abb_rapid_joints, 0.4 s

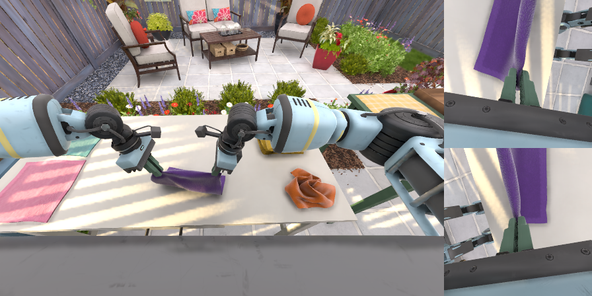R joints 102 22 -91 105 -92 69 -6, 412 21 926, -8 33 -94, 100 -2 -9, 3. L joints 122 55 -116 115 -74 60 -40, 413 211 924, -11 -32 -94, -99 4 10, 8. Torso joints 452. Base. Head 0 51. Camera 162 0 1361, 62 0 -78, 0 -100 0
T_ROB_R: MoveAbsJ [102.0,21.9,-91.2,105.1,-92.0,69.2,-6.1], vmax, fine, tool0;
T_ROB_R: g_MoveTo 3.1;
T_ROB_L: MoveAbsJ [121.9,55.5,-116.1,115.3,-74.3,60.2,-39.9], vmax, fine, tool0;
T_ROB_L: g_MoveTo 8.4;
Set_torso [452.3];
Set_base [0.0,0.0,0.0];
Set_head [-0.1,51.5];

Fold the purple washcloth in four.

T_ROB_R: MoveAbsJ [105.3,20.4,-86.7,107.0,-83.1,74.3,-3.0], vmax, fine, tool0;
T_ROB_R: g_MoveTo 3.5;
T_ROB_L: MoveAbsJ [127.3,60.0,-113.3,119.3,-66.8,69.5,-37.9], vmax, fine, tool0;
T_ROB_L: g_MoveTo 6.3;
Set_head [0.1,51.5];
